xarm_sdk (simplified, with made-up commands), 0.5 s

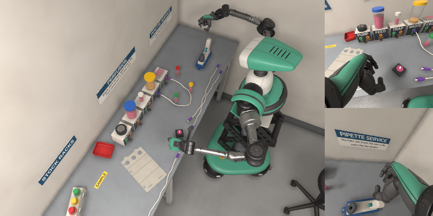R 551 -333 260, 15 34 -93, 91 -41 0, 16, tips 17 25 106, 17 69 108, 6 43 74, -10 40 66, -22 39 59. L 340 483 100, 1 -48 -88, -97 -20 10, 16, tips 17 -25 107, 17 -69 108, 6 -44 74, -10 -40 66, -21 -39 59. Base. Camera 38 1167 1594, 28 -48 -83, -88 -47 -3
right.set_servo_cartesian([550.5, -333.0, 259.9, -179.9, -21.8, 65.4])
right.set_gripper_position(140)
right.move_thumb(16.7, 25.2, 106.3)
right.move_index(17.0, 68.7, 107.8)
right.move_middle(6.4, 43.4, 73.7)
right.move_ring(-9.9, 40.2, 66.0)
right.move_little(-21.6, 38.9, 59.4)
left.set_servo_cartesian([340.0, 483.3, 100.1, 173.6, -28.2, -75.4])
left.set_gripper_position(144)
left.move_thumb(17.0, -25.1, 106.6)
left.move_index(17.0, -69.1, 107.6)
left.move_middle(6.0, -43.7, 74.0)
left.move_ring(-9.6, -39.9, 65.8)
left.move_little(-21.4, -39.4, 59.3)
base.move(0.0, 0.0, 0.0)

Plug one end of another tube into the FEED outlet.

right.set_servo_cartesian([550.6, -332.9, 260.0, -179.9, -21.7, 65.4])
right.set_gripper_position(141)
right.move_thumb(16.1, 24.8, 106.2)
right.move_index(16.7, 68.6, 108.0)
right.move_middle(6.4, 43.4, 73.8)
right.move_ring(-10.0, 40.3, 66.0)
right.move_little(-20.9, 39.7, 58.6)
left.set_servo_cartesian([315.9, 532.7, 38.7, 179.3, -27.1, -89.9])
left.set_gripper_position(147)
left.move_thumb(17.1, -25.2, 106.6)
left.move_index(16.6, -68.9, 107.5)
left.move_middle(6.0, -44.0, 73.6)
left.move_ring(-9.6, -39.8, 65.7)
left.move_little(-21.2, -39.5, 59.3)
base.move(0.1, 0.0, 0.0)
